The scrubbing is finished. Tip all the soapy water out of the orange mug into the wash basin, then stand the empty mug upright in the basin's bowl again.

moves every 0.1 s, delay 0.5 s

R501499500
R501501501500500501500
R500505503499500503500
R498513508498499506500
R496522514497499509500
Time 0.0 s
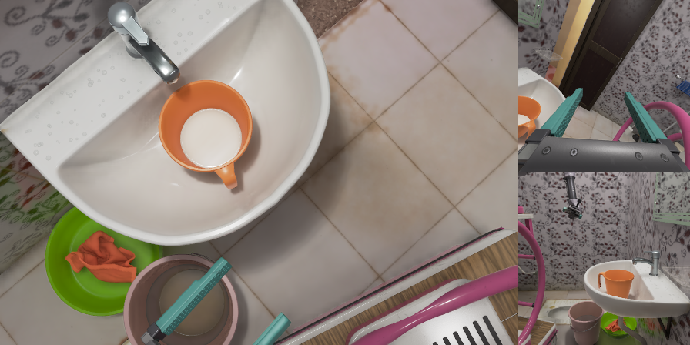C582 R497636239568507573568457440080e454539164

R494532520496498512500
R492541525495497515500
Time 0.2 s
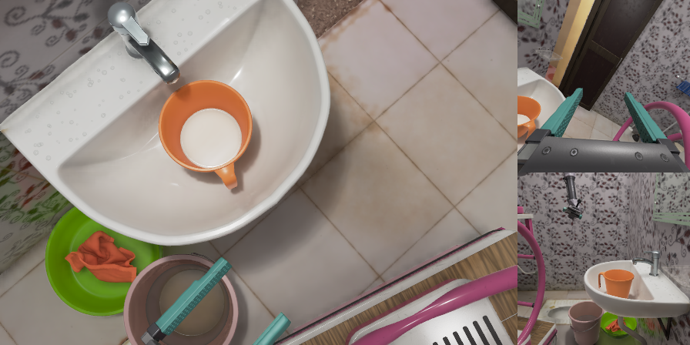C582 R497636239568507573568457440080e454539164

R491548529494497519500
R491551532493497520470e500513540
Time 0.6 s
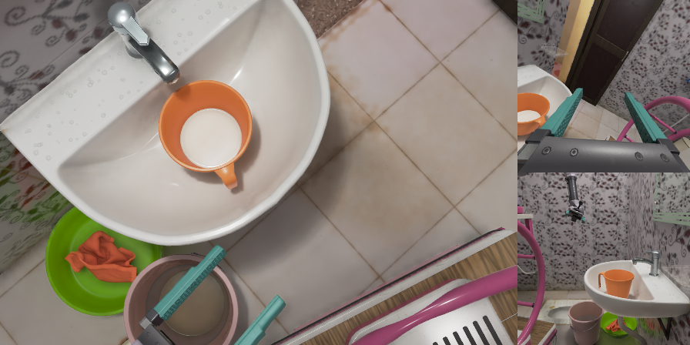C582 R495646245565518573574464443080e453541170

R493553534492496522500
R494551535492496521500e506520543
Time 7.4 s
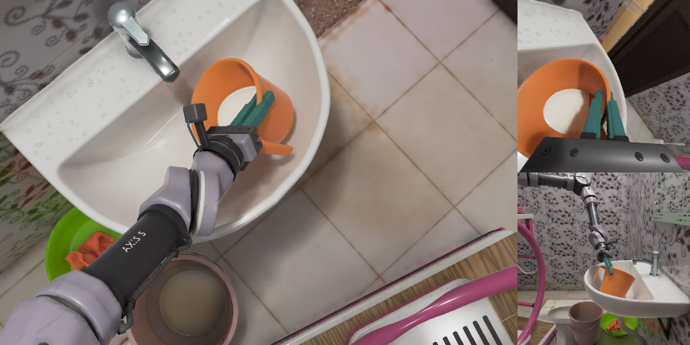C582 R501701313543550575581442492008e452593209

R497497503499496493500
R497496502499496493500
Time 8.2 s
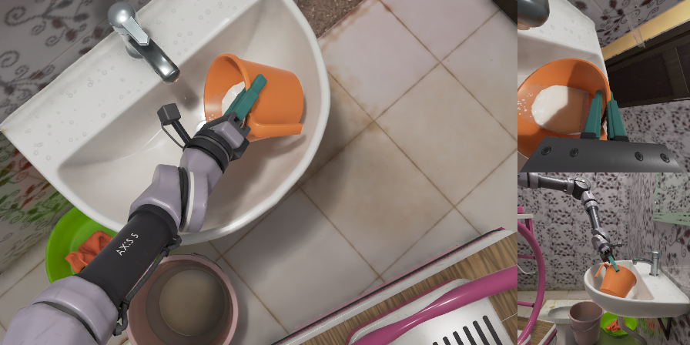C582 R498698317544540580561421505008e452597207

R498497501500497494500
R497497501500498494500
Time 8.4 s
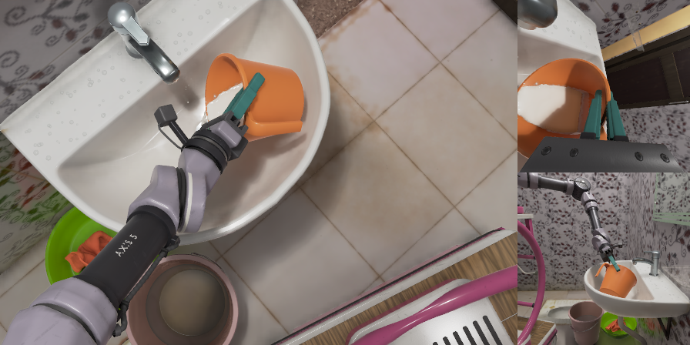C582 R497698317544538581558419506008e451598207

R497497501500498495500
R497498502499497495500
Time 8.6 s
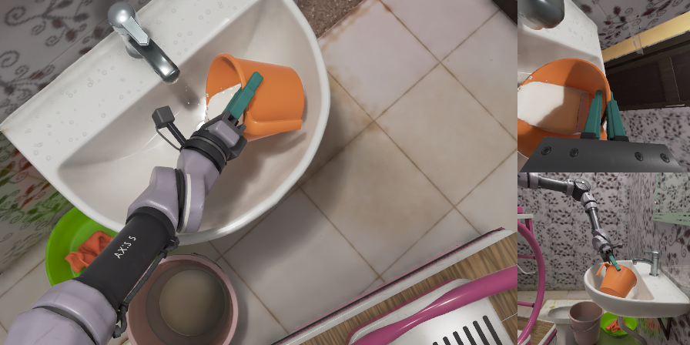C582 R496698318544537582555417508008e451599206

R497498501499497495500
R497497501500497495500
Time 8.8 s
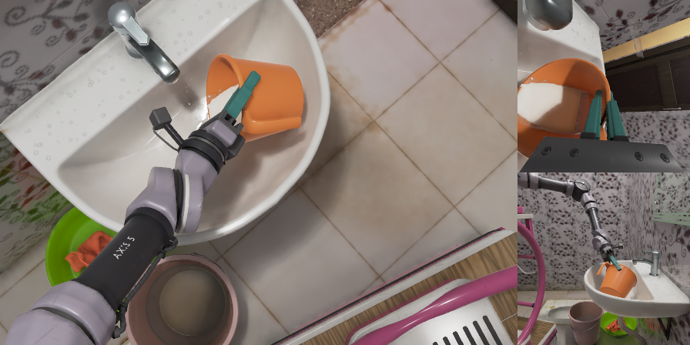C582 R496698318543536583551415510008e451600206

R497498500500497495500
R497498500499497494500
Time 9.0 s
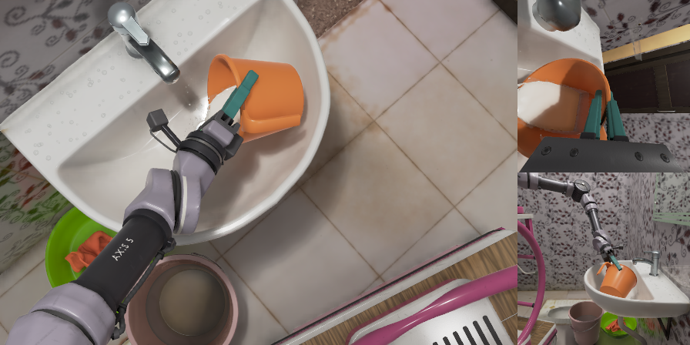C582 R495698318544534583547412511008e451601205

R497498500499497494500
R497498501500497495500
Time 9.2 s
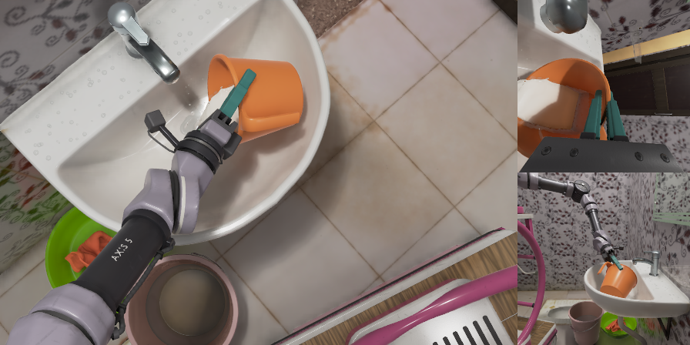C582 R494698319543533584543411513008e451602205

R497498500500497495500
R497498500500498495500
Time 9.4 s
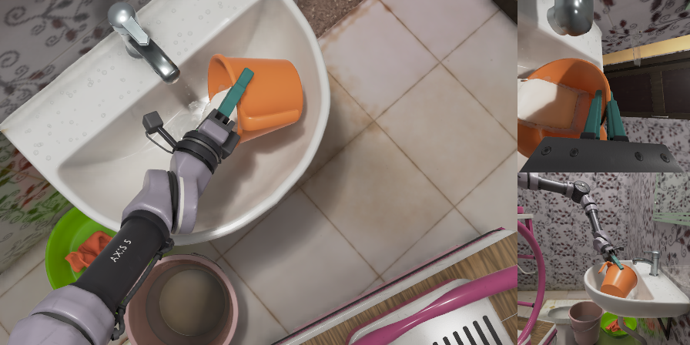C582 R493697319543531585540409513008e451603204

R496499500499498495500
R497499500499497494500
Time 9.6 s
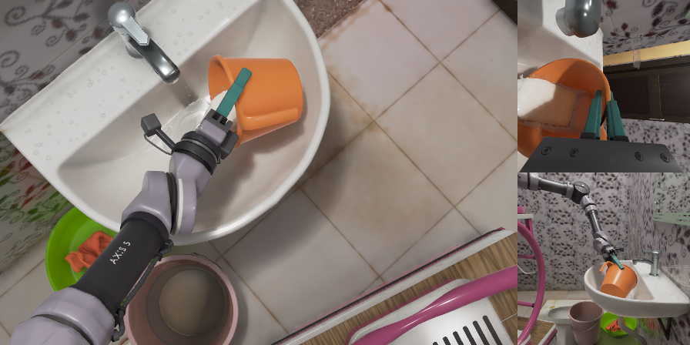C582 R492697319542530586535407515008e451604204

R497498500500497494500
R497498500500497495500
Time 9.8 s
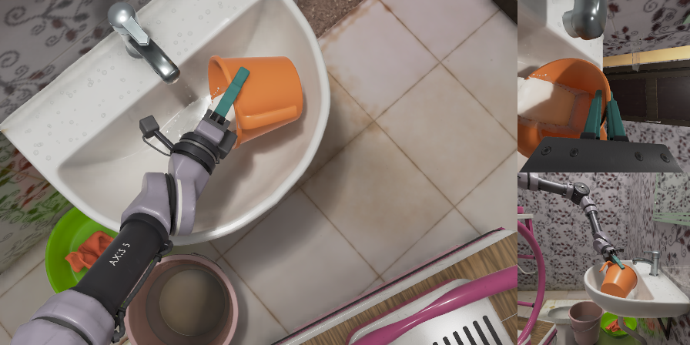C582 R492697320541529586532407516007e451605203

R496499500499497494500
R496499500499497493500
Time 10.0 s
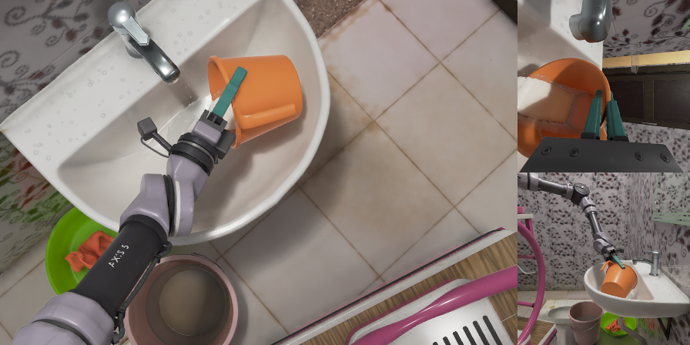C582 R491697320541527587528405516007e451606202

R495499500500496493500
R494499500500496493500
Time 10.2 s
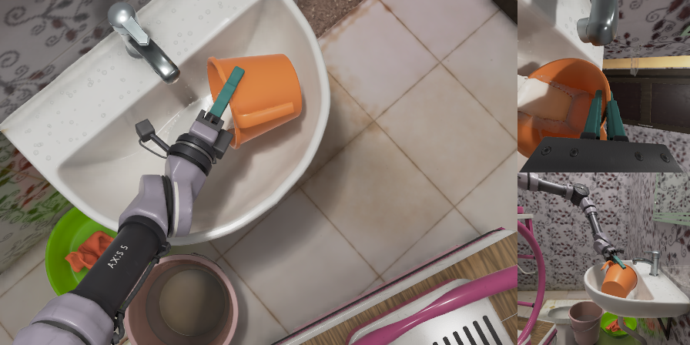C582 R490697320540526588523404518007e451606202

R493499500499495491500
R493499500499495489500
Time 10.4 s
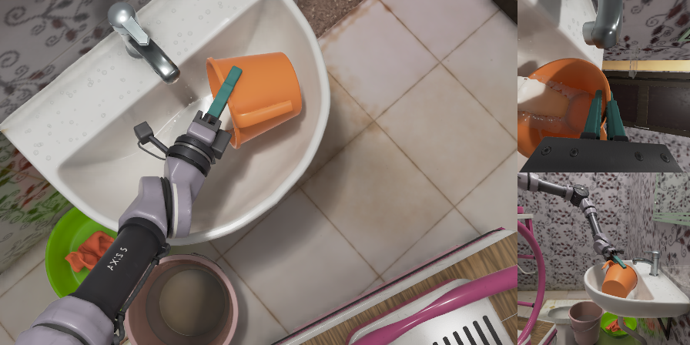C582 R489697320540525588520404518007e450608201

R491500500499493487500
R488500499498492485500
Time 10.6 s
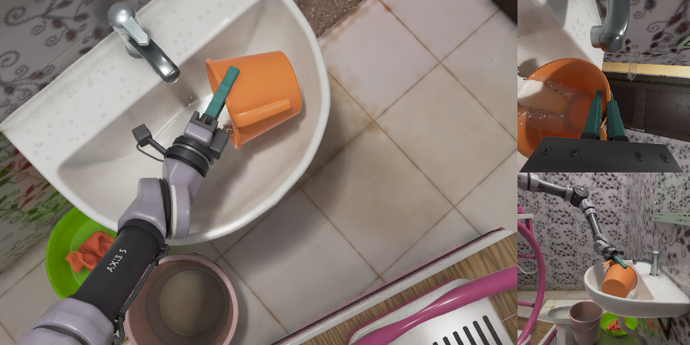C582 R488697320539523589514403519007e450609201

R487500499498492484500
R488500499499492484500
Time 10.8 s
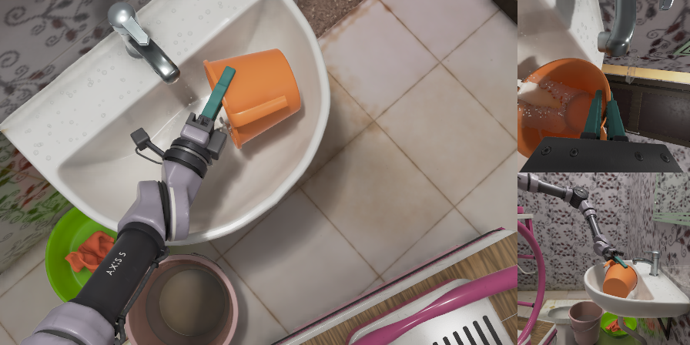C582 R486697320537522590508402520007e450611199

R491500500499494488500
R494500499499496493500
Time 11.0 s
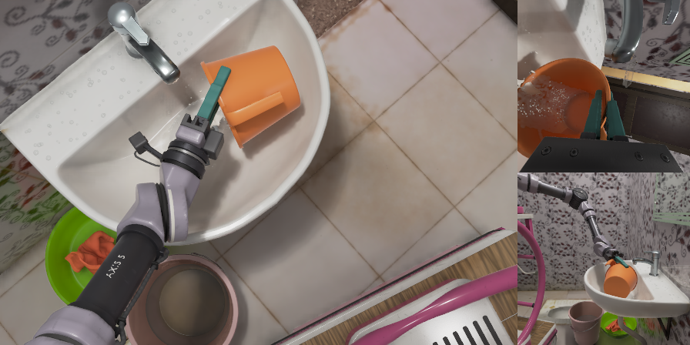C582 R485698320535519591499402521007e450612198

R498499500500498497500
hold
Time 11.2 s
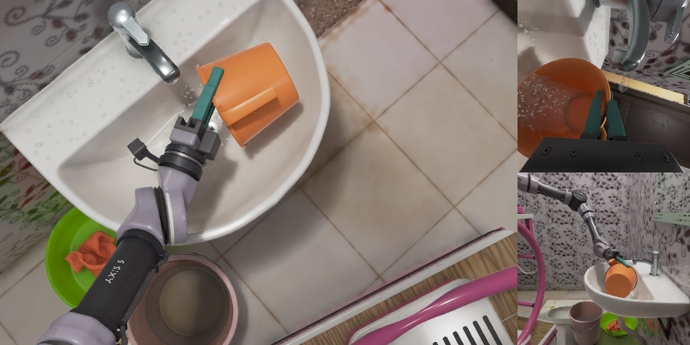C582 R482698320532517593486404522007e450615196

hold
R502498498500501502500
